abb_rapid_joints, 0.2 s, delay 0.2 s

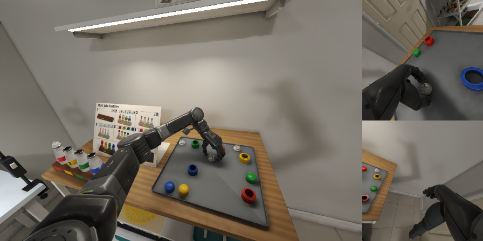R joints 123 35 -60 97 84 -115 58, 449 -158 407, 0 0 -100, 100 0 0, 96, tips 15 -12 123, 21 106 124, 4 106 125, -13 107 122, -28 104 102. L joints 78 44 -64 62 108 -84 -72, 570 273 28, -1 0 -100, -6 100 0, 46, tips 15 -16 124, 24 -77 125, 6 -78 126, -10 -40 66, -21 -39 60. Torso joints 218. Base. Camera 125 60 510, 65 58 -49, 63 -77 -7
T_ROB_R: MoveAbsJ [123.1,35.0,-59.6,97.0,83.5,-115.0,58.3], vmax, fine, tool0;
T_ROB_R: g_MoveTo 96.0;
T_ROB_R: Set_thumb [14.9,-12.1,123.1];
T_ROB_R: Set_index [21.1,105.7,124.2];
T_ROB_R: Set_middle [3.9,106.3,125.3];
T_ROB_R: Set_ring [-12.5,106.7,121.6];
T_ROB_R: Set_little [-28.2,104.4,102.2];
T_ROB_L: MoveAbsJ [78.3,43.8,-64.0,62.3,107.7,-83.7,-72.1], vmax, fine, tool0;
T_ROB_L: g_MoveTo 46.1;
T_ROB_L: Set_thumb [14.6,-16.4,124.3];
T_ROB_L: Set_index [23.6,-77.5,125.3];
T_ROB_L: Set_middle [6.5,-77.7,125.6];
T_ROB_L: Set_ring [-9.7,-40.2,66.0];
T_ROB_L: Set_little [-21.3,-38.7,59.8];
Set_torso [217.7];
Set_base [0.0,0.0,0.0];

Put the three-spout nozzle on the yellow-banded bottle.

T_ROB_R: Set_thumb [14.9,-12.0,123.1];
T_ROB_L: MoveAbsJ [77.8,43.8,-63.9,62.4,107.6,-83.3,-72.4], vmax, fine, tool0;
T_ROB_L: g_MoveTo 37.8;
T_ROB_L: Set_thumb [14.6,-21.9,124.3];
T_ROB_L: Set_index [23.6,-72.0,125.3];
T_ROB_L: Set_middle [6.5,-71.7,125.6];
T_ROB_L: Set_little [-21.1,-38.6,59.9];
Set_base [0.1,0.0,0.0];
